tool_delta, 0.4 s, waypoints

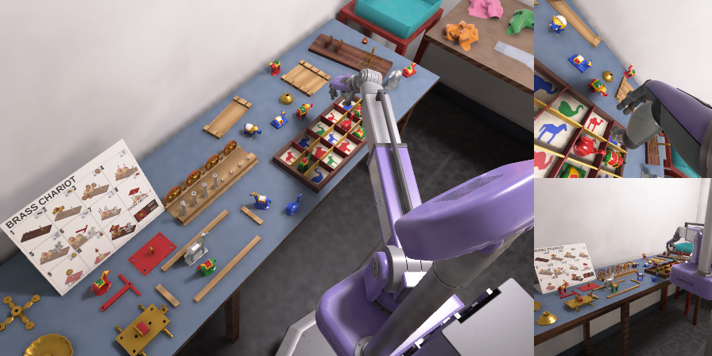R 337 1238 1237, 17 97 18, -69 -1 72, 33, tips 15 23 122, 24 71 123, 6 71 123, -8 31 77, -17 31 68. Base. Camera 1405, 4 82 57, 100 -5 0

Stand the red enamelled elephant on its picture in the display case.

R549621493505521519501t500500500i500500500m500500500r500500500l500501502 B500500500
